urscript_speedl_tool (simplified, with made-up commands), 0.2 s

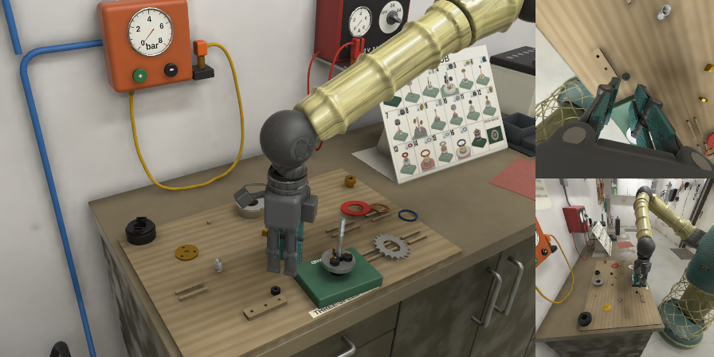R 34 562 683, 0 100 0, 29 0 96, 26. Camera 654, 0 51 86, 100 -1 0

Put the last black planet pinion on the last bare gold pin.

speedl(in_tool([0.044, 0.014, 0.030, -0.03, 0.01, 0.70]), a=5)
rq_move(195)
